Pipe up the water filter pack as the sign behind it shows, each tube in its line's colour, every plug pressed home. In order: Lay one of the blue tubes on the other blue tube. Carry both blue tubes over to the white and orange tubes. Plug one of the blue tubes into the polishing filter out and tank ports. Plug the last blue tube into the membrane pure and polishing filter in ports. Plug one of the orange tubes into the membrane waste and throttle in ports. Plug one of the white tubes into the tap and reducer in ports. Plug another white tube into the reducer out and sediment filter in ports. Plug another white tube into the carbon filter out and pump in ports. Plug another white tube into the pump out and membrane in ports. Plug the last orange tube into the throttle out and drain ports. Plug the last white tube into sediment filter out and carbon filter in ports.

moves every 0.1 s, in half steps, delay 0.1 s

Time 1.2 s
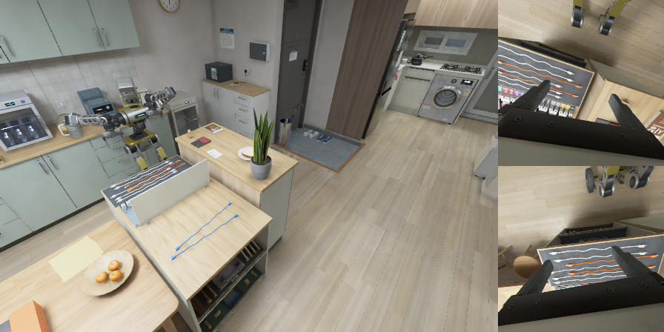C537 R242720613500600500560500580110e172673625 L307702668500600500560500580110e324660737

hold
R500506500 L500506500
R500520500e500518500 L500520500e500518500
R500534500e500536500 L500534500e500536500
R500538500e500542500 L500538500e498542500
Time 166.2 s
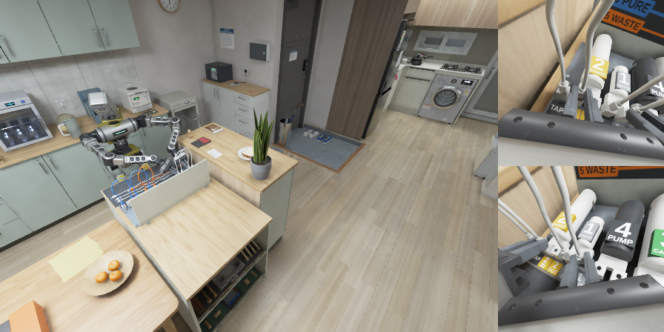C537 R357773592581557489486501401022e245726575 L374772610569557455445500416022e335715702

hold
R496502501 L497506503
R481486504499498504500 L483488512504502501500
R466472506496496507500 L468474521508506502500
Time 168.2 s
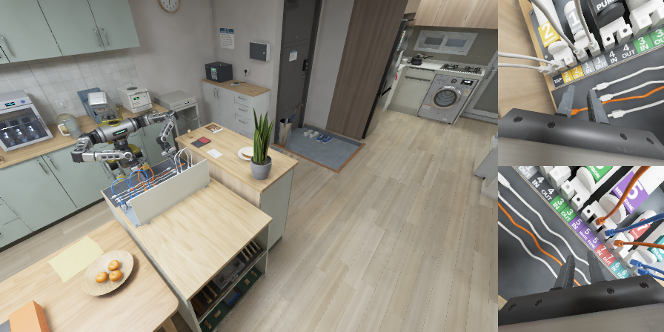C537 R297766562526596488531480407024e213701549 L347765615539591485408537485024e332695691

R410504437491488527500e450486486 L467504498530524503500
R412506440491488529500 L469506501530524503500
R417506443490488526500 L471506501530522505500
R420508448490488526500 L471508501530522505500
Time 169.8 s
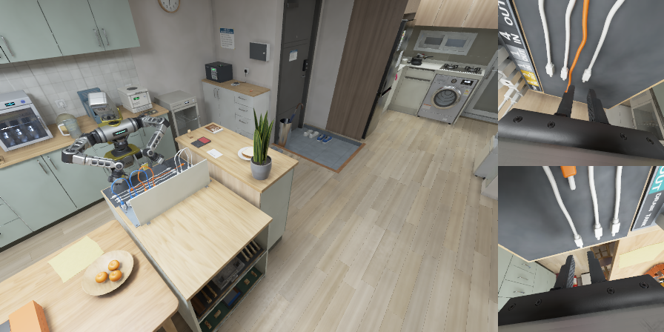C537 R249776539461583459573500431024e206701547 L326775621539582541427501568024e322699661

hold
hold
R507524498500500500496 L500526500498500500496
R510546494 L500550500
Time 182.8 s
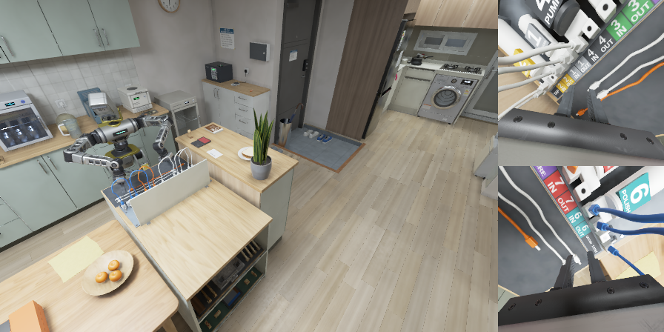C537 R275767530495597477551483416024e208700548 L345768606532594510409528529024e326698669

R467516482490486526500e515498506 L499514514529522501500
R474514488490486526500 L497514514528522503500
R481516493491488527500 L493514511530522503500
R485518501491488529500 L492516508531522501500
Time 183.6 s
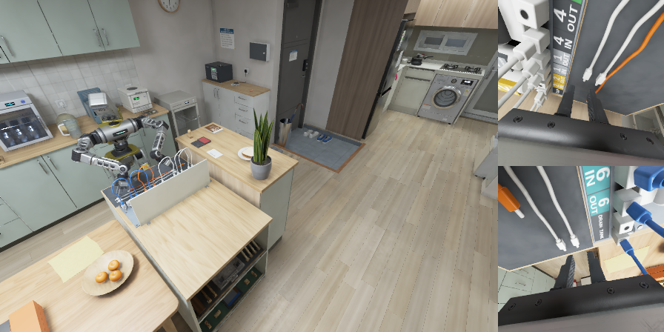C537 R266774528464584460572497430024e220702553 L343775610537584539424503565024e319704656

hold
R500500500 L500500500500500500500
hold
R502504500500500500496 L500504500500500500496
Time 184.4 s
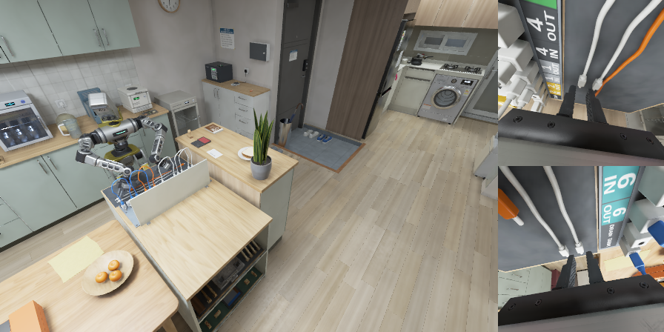C537 R265782528461582458573501432020e222707553 L342782611539582542427500568020e317709654

R500518500 L498518500
R500510500 L500508500
hold
hold
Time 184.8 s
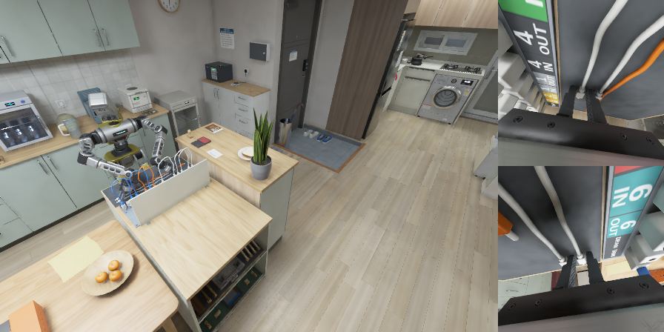C537 R265786528461582458573500432020e223708554 L342786611539582542427500568020e317711654

R500502500500500500479 L500504500500500500479
hold
hold
hold
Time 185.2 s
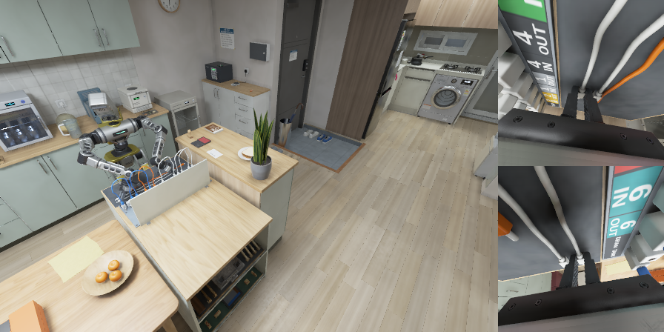C537 R266786528461582458573500432012e223708554 L342786611539582542427500568012e317711654

R500498500500502498500 L502500499498498501500
R499482498502506490500 L500482498489494502500
R497462495503512480500 L499462496481488502500
R497452495504516474500 L496452493473484502500
R499456496505520470500 L496456493470482503500
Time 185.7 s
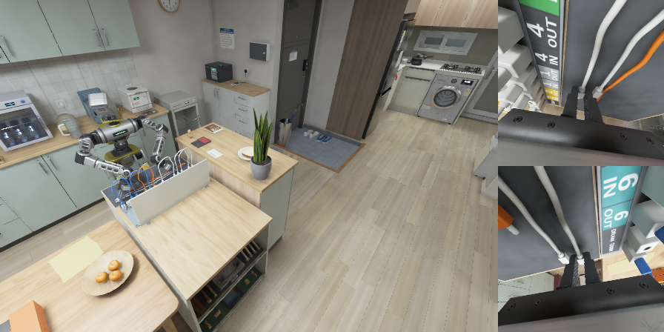C537 R265780528467586461569494427012e216704551 L341780610536586536423506563012e321705659

R499462494505520470500 L497460495470482503500
R499466494503520470500 L499466496470480503500
R499470496503520470500 L499472494468480503500
R499476496505520470500 L498476493468480503500
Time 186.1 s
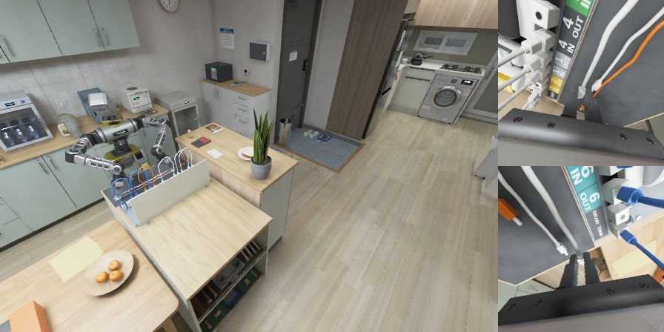C537 R265772527482593468554482418012e204700547 L341772609530593520414517549012e326700668

R500482498506520468500 L497480495470482503500
R502486499506520468500 L499484494471482501500e513486538
R506486499505520470500 L499486494471480501500
R506486501505520470500 L498488493468480503500
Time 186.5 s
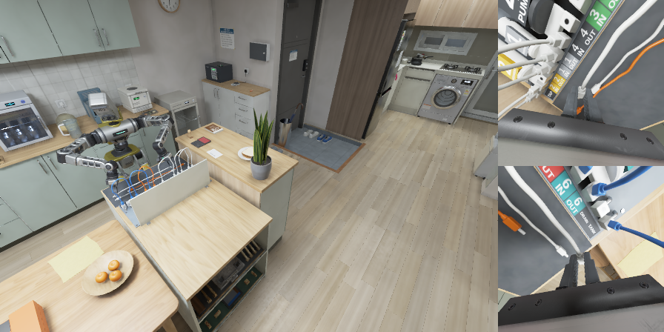C537 R265768526500596473536475410012e194700545 L340768607527596502408525531012e329697677

R507488504503520470500 L499488494468482503500
R509488504503520470500 L498488493470482503500
R511488507505518470500 L498488491470482503500
R512490509505518470500 L498488491468480503500
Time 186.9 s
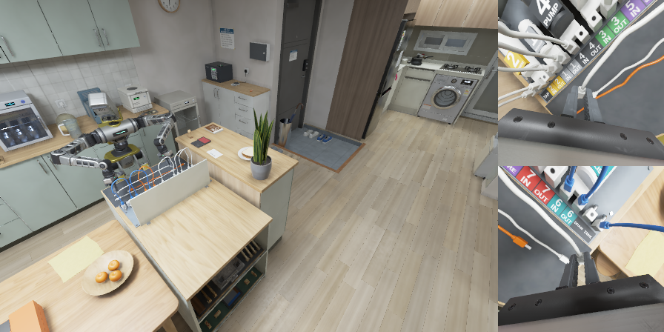C537 R267765527518595474516471406012e185701545 L340765606526595483405528512012e332697686

R514490510503520470500 L498488491468480503500
R516490512504520468500 L498490491468482503500
R517490514506520468500 L498492491470482503500
R519492515505520470500 L496492491470482503500
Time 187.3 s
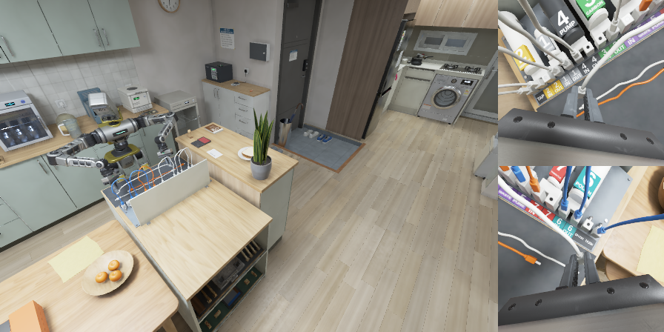C537 R271763530536589473495473404012e179704545 L339763604527590465404526491012e333699694

R521494515505520470500e487506501 L496492491468480503500
R524494518503520470500e485502501 L498494491469480501500
R526492521504520468500 L498494489471480501500
R527494523506520468500 L497494489470482503500
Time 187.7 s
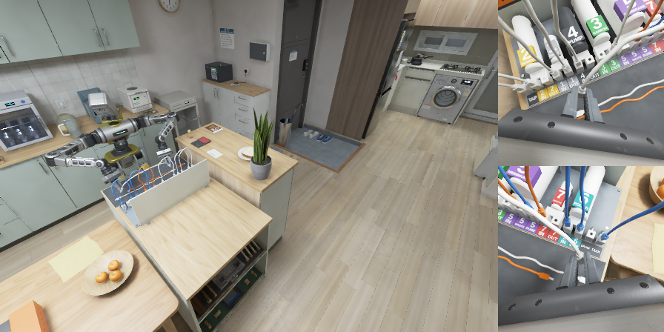C537 R275762533551580469475479405012e177705545 L339761602532580450406520472012e334702699

R529494525505520470500 L497496489468482503500e503520515
R532496528505520470500 L497498489468480503500e502524509
R538498532506518468500 L497498487468480503500e502528507
R541500535505518470500 L497498485470482503500
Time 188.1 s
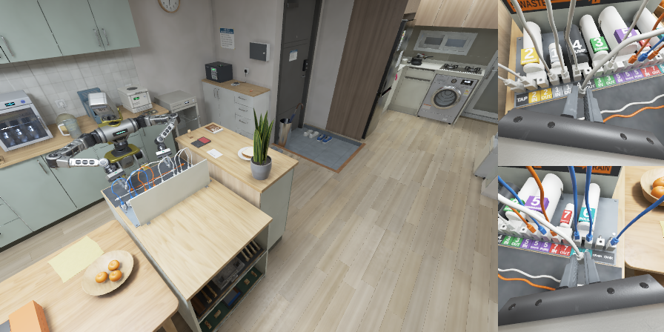C537 R282761539563569463458490410012e179709545 L338761599539568438411510455012e335708702

R554496542502516474500 L498498481475484502500
R564498549503514480500 L499500479479488501500
R573502555503508488500 L500502475
R578506560e600514514 L500504475496498499500
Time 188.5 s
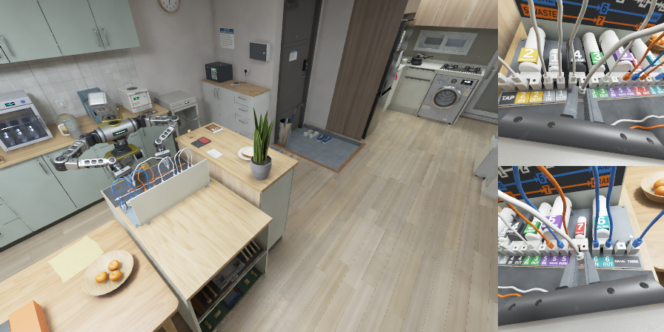C537 R295760548569558457448500415012e194715545 L337760595544558431416500446012e335713699

R580506562e602506521 L498506473
R580508562e600508528 L500510473
R583512555e596512536 L506514468
R584518543e587514540 L513518464
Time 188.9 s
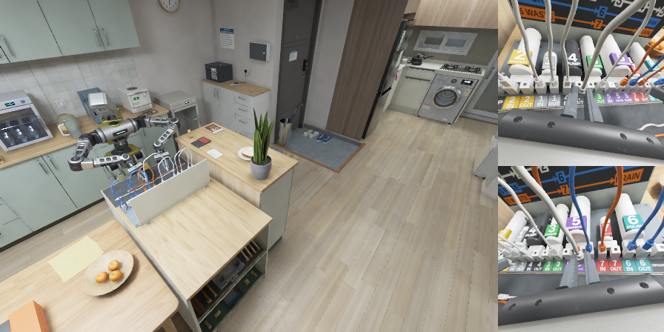C537 R312762562570558457447501415012e216717550 L338762589545557431416500445012e334715693

R575526506 L529524456
R558528471 L544528453e493508461
R532518469 L532518469
R509506488 L511506490
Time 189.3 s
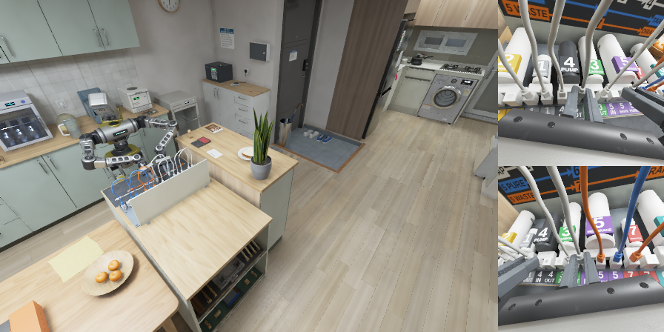C537 R327767561569558457447501415012e225720555 L345767580545557431416500445012e333717686

R499500498498500500500 L500500500
hold
hold
hold
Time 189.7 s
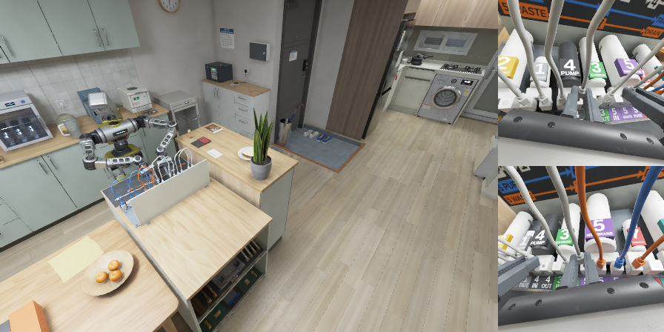C537 R328768561570557457447500415012e225720555 L345767579545557431416500445012e333717686

hold
hold
R500506500 L500506500502500500500
R500514500 L498514500
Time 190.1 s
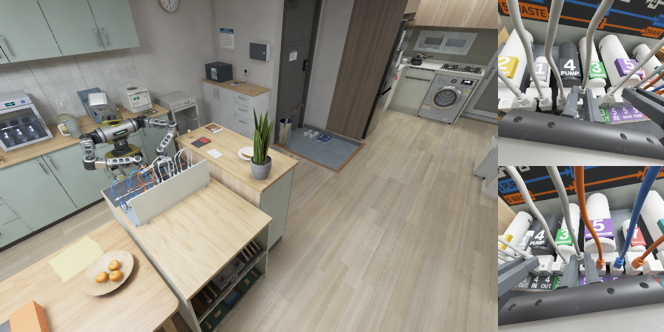C537 R327768561570557457447500415012e225721555 L345767579545557431416500445012e333717685

R500518500 L498516500
R500516500 L500514500
R500516500 L500516500
R500520500 L500522500
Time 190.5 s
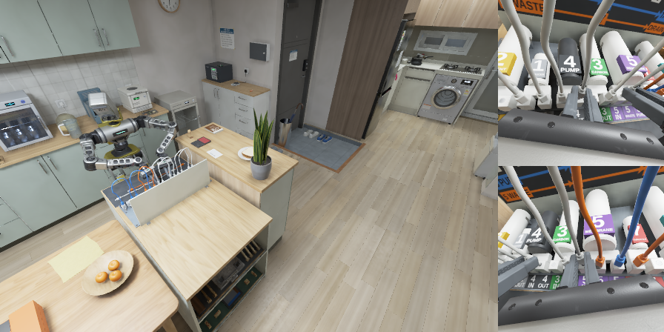C537 R327771561570557457447500415012e225723556 L345771579545558432416500445012e332719685

R502534500501500502500 L500530500503500503500
R502544499504500507500 L500542500507500506500
R502548499506500510500 L500548500509500506500
R502558499508500510500 L500556500508500508500
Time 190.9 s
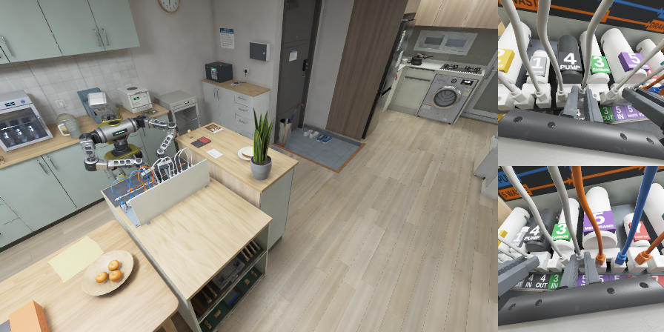C537 R327773561570557457447500415012e226724557 L345773579545557432416500445012e332721684

R502558499 L500556500
L500550500
R502552499 L500550500510500509500
hold
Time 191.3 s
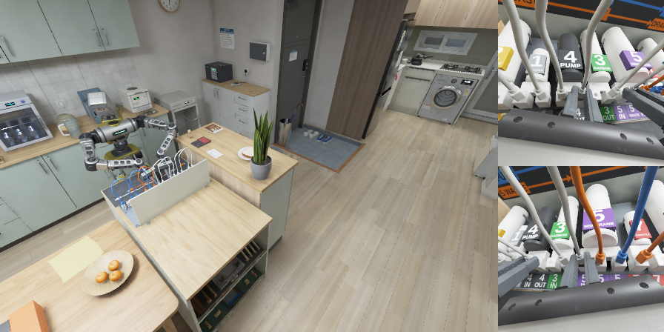C537 R327774561570557457447501415012e226725557 L345774579546557432417500445012e332722684

hold
R502554499507498512500 L500554500
R502558499 L500558500512502511500e497502487
hold
R502554499 L500556500
R502540499504500509500e503500503 L500540500508500508500
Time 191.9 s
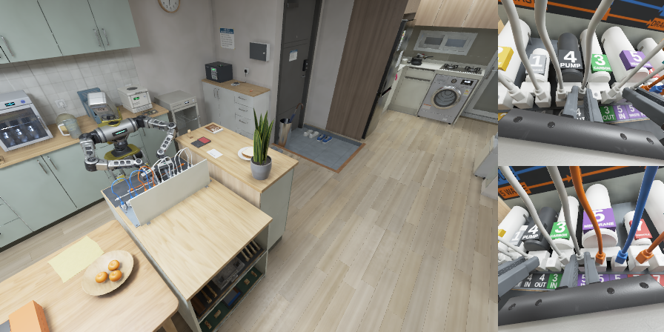C537 R327774561570557457447501415012e225725557 L345774579545557431416500445012e332721684

R502522500502500507500e504492501 L500522500505500505500
R502506500501500504500 L500506500503500503500
R502494500500498502500 L500494500501500502500
R502490499 L500490500
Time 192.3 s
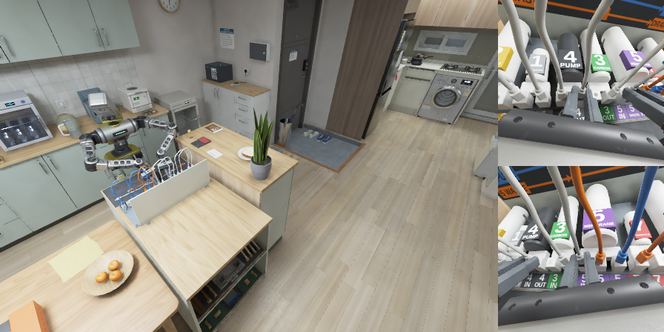C537 R327774561570557457447501415012e225724556 L345774579545557432416500445012e332721685

hold
L500490500498500500500
hold
hold
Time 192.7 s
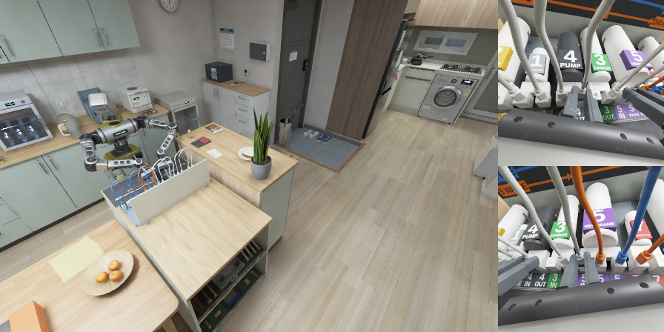C537 R327774561569558458448500415012e225723556 L345774579544559432416500445012e332720685

R500490500499500498510 L500490500498500500510
R500490500499500498508 L500490500498500500508
hold
hold
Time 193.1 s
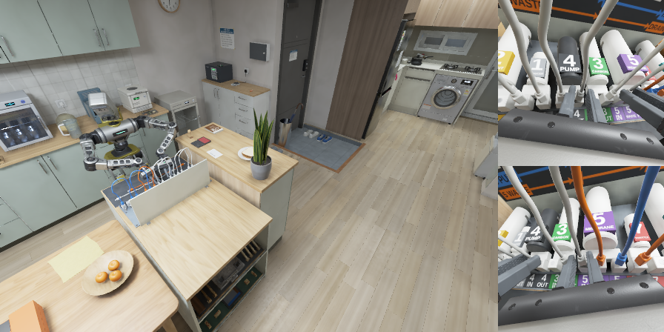C537 R327772561570557457448501415020e225723556 L345772579545558432416500445020e332719685

R498500501 L497504505
R483486512499500504500 L486488517502502499500
R470472522498496508500 L478474530506504499500
R468472521498490516500 L478474532517510498500e506458518
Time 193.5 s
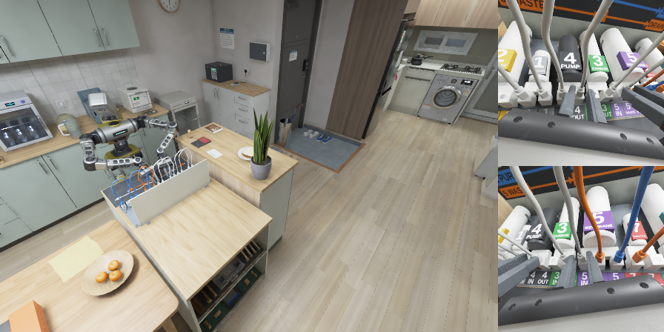C537 R324769563569559458449498414020e223721555 L342769583544559432416501446020e333717688

R471482516498484526500e495478495 L483484529527516498500e502446509
R473490508497480530500e493458494 L490490526532520497500e499444504
R472494506497480530500e495450495 L497494530532520497500e499470504
R469494499495480530500e495456497 L502494533532520497500e498460508
